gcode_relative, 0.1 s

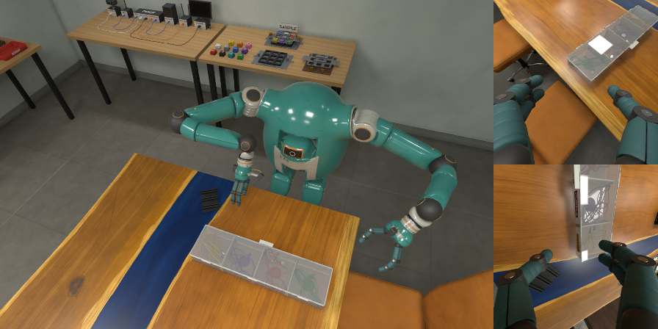R 392 -156 973, 44 0 -90, 90 0 44, 70, tips 0 -44 146, 12 42 147, -12 43 147. L 469 371 995, 50 -49 -71, -71 -71 -1, 98, tips 0 58 145, 12 -56 146, -12 -57 147. Base. Camera 1058 188 2017, -60 -28 -75, -37 93 -4

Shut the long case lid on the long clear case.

M2
